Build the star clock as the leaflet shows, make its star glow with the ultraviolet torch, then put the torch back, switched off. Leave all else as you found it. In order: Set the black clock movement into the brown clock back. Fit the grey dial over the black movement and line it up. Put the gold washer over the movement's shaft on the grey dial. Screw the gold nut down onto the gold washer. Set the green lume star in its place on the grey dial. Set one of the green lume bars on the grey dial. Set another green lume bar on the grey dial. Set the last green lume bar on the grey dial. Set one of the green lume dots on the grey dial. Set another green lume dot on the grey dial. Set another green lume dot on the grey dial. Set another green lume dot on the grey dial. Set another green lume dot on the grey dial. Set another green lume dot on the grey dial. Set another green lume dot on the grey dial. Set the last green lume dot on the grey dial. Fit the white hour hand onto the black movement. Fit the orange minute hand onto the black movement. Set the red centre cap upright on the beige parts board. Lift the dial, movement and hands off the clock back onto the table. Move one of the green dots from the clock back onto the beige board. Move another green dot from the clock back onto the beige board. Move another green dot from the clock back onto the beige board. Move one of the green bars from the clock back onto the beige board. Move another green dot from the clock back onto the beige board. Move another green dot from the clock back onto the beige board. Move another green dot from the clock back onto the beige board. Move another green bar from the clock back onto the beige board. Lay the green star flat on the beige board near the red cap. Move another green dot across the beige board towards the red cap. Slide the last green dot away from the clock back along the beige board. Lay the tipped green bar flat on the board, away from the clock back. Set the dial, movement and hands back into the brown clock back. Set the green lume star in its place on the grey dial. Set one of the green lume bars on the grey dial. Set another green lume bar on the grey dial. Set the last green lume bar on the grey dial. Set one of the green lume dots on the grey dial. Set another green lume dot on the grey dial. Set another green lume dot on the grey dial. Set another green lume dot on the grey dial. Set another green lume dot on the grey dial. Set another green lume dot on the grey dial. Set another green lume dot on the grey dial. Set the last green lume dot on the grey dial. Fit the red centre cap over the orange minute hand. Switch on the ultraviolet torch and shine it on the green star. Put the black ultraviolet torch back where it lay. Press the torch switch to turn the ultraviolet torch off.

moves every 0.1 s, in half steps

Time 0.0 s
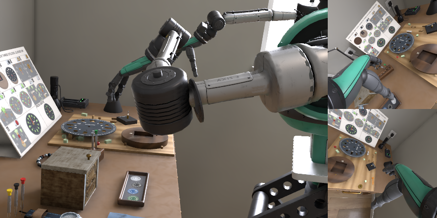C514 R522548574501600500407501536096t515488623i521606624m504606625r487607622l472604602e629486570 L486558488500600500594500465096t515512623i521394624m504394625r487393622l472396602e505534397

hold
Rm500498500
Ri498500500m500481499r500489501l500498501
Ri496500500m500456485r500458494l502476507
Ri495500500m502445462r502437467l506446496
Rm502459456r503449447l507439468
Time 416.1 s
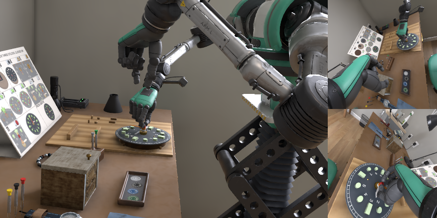C514 R493593534493600494468492406004t518533607i519558608m507545563r490543555l478542550e545514624 L493536447500600500559500419018t515476624i515431626m507457574r490460566l479461560e565531389

Rt500497500i500503500
Rt500493501i499508499m500499505r500499502l500499501
R502496501t499494500i498509500m500499506r500498506l501498505
R502492501i499507500m499500507r500498505l500498504
R500484500m499500506r500499507l501499506
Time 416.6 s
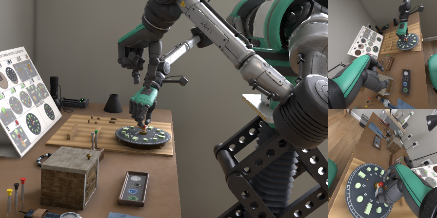C514 R494592534493600494468492406015t517525607i517568608m506544569r490541561l478540555e546513624 L493536447500600500559500419018t515476624i515431626m507457574r490460566l479461560e565531389

R499474502500502500500m500500505
R489452510499514497500r500500504l501499504e510478511
R476430523498530492500m500500502l500500502e517470515
R457422546495550485500e526468519
R441426565491564480500r500500501l500500501e529472518
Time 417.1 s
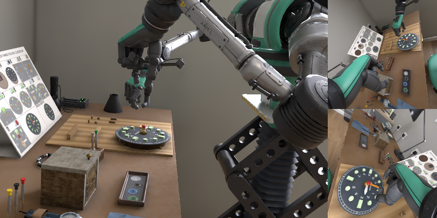C514 R487577540498600493444493418016t517525607i517568608m506544574r490541565l479539559e549508627 L493536447500600500559500419018t515476624i515431626m507457574r490460566l479461560e565532389

R428438578489572479500
R422450584485574482500
R419458586484576483500
R417468589481576486500
R417478589480574490500
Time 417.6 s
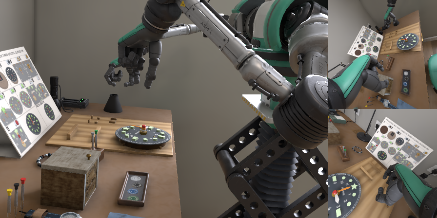C514 R467565562504597477404497472016t517525607i517568608m506544574r490541566l479539560e554504630 L493536447500600500559500419018t515476624i515431626m507457574r490460566l479461560e565532389

R422488588479572492500
R439502568484558495500
R459514543489542498500
R481514519496522500500
hold
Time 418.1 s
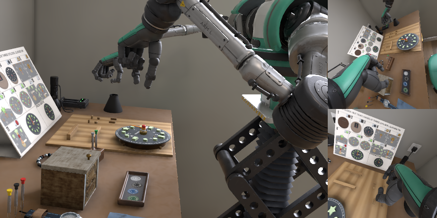C514 R455566574496594466401500511016t517525607i517568608m506544574r490541566l479539560e554505630 L492536447500600500559500419018t515476624i515431626m507457574r490460566l479461560e565532389

R500500500
hold
hold
hold
hold
